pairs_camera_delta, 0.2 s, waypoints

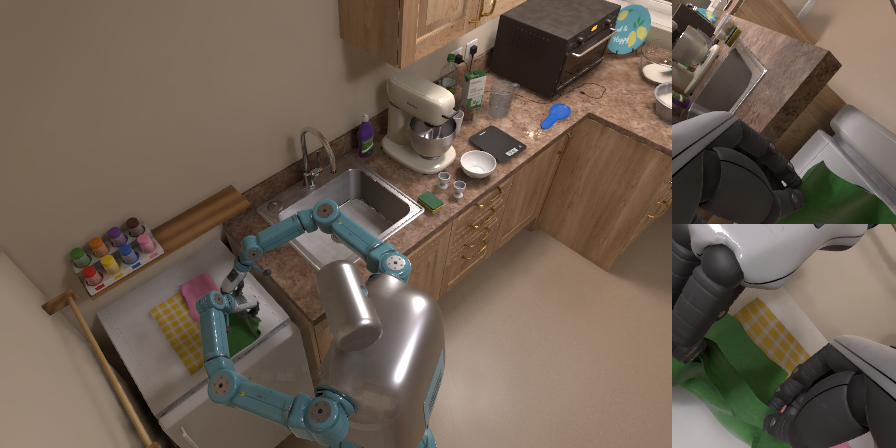R -363 260 1735, -4 60 80, -78 49 -40, 0, tips 16 42 123, 21 57 125, 4 54 124. L -300 318 1677, -2 59 81, -77 51 -38, 0, tips 16 -43 123, 22 -56 125, 4 -55 124. Base. Camera 2399, -6 -66 -75

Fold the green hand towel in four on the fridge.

R: position x=+0 y=+0 z=+0 thumb thumb_x=+1 thumb_y=+16 thumb_z=-7 index index_x=-1 index_y=-14 index_z=-5 middle middle_x=+1 middle_y=-4 middle_z=-1 | L: position x=+0 y=+0 z=+0 thumb thumb_x=+2 thumb_y=-14 thumb_z=-5 index index_x=-1 index_y=+11 index_z=-5 middle middle_x=+0 middle_y=+4 middle_z=-2 | base forward=+0 left=+0 turn_left=+0.0
